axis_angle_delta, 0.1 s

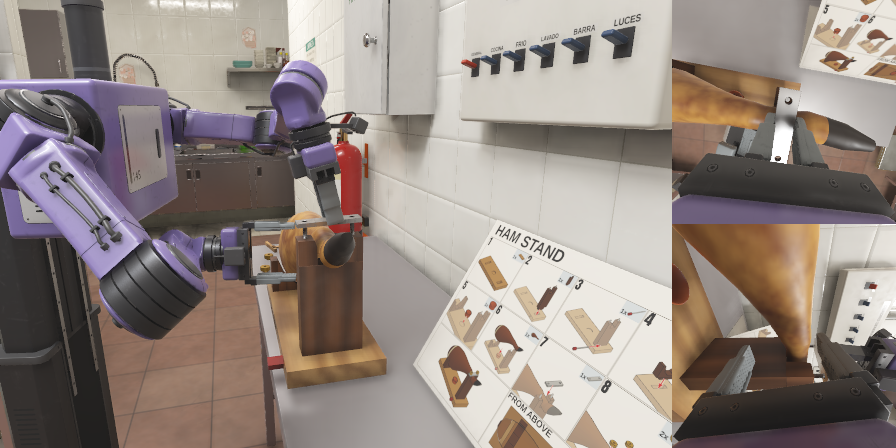R 396 -57 207, 100 2 -1, 0 16 99, 87. L 477 -118 293, 23 4 -97, 19 -98 0, 27. Base. Camera 460 -861 469, 3 97 -25, 100 -3 -1

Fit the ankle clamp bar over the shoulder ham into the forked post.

right position: 0.0 0.0 0.0
left position: 0.0 0.0 -0.7; gripper: 2.0
base: 0.0 0.0 0.0
